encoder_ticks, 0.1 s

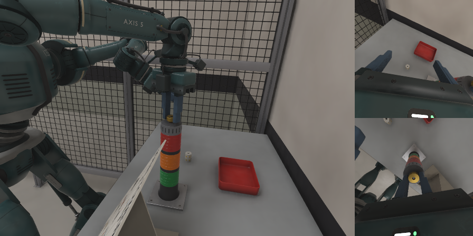R joints 117 2 -120 54 129 -86 165, 557 -24 1031, 0 0 -100, 85 -52 0, 28. L joints 111 36 -105 119 49 -90 -78, 532 160 1037, 78 25 -57, 30 -95 -1, 110. Torso joints 342. Base. Camera 657 -506 1217, -16 92 -36, 98 19 5
3382,2066,688,2665,3513,1074,3929,28,3308,2458,852,3402,2608,1025,1158,110,342,0,0,2048

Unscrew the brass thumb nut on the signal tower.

3364,2074,729,2662,3471,1056,3686,0,3308,2459,852,3403,2608,1025,1158,110,342,0,0,2048
